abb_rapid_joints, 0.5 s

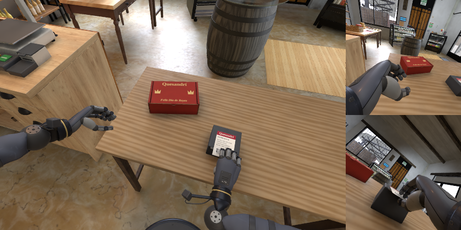R joints 3 36 -72 109 -79 -92 105, 402 -189 878, 78 -28 -56, 52 -19 83, 8, tips 15 35 125, 21 60 125, 4 57 126, -13 59 121, -27 62 109. L joints 27 75 -58 109 -36 7 154, 490 230 968, 10 -77 -63, -99 1 -17, 28, tips 15 -26 124, 21 -69 125, 4 -68 125, -13 -69 121, -28 -71 109. Torso joints 775. Base. Head 0 52. Camera 125 0 1479, 61 0 -79, 0 -100 0
T_ROB_R: MoveAbsJ [3.0,36.4,-71.9,108.8,-78.7,-92.0,105.0], vmax, fine, tool0;
T_ROB_R: g_MoveTo 8.2;
T_ROB_R: Set_thumb [15.4,35.4,124.7];
T_ROB_R: Set_index [20.9,59.9,125.4];
T_ROB_R: Set_middle [4.2,57.2,125.8];
T_ROB_R: Set_ring [-12.7,59.4,121.4];
T_ROB_R: Set_little [-27.2,61.9,109.3];
T_ROB_L: MoveAbsJ [27.5,74.6,-58.4,109.3,-35.6,7.1,154.0], vmax, fine, tool0;
T_ROB_L: g_MoveTo 27.7;
T_ROB_L: Set_thumb [14.9,-25.5,124.3];
T_ROB_L: Set_index [20.9,-68.7,125.5];
T_ROB_L: Set_middle [4.4,-67.8,125.0];
T_ROB_L: Set_ring [-12.9,-68.9,121.4];
T_ROB_L: Set_little [-27.7,-71.0,109.4];
Set_torso [774.7];
Set_base [0.0,0.0,0.0];
Set_head [0.0,52.1];

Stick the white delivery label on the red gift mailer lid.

T_ROB_R: MoveAbsJ [3.0,36.4,-71.8,108.7,-78.6,-92.0,105.0], vmax, fine, tool0;
T_ROB_R: g_MoveTo 0.0;
T_ROB_R: Set_thumb [15.0,42.1,124.4];
T_ROB_R: Set_index [21.0,55.0,125.7];
T_ROB_R: Set_middle [3.9,51.4,125.2];
T_ROB_R: Set_ring [-12.7,48.8,121.6];
T_ROB_R: Set_little [-27.2,50.2,109.4];
T_ROB_L: MoveAbsJ [27.7,74.6,-58.5,109.3,-35.7,7.1,154.1], vmax, fine, tool0;
T_ROB_L: g_MoveTo 27.9;
T_ROB_L: Set_thumb [14.9,-25.6,124.3];
T_ROB_L: Set_index [20.9,-68.5,125.4];
T_ROB_L: Set_ring [-12.8,-68.2,121.4];
T_ROB_L: Set_little [-27.8,-70.7,109.5];
Set_base [-0.1,0.0,0.0];
Set_head [0.1,52.0];
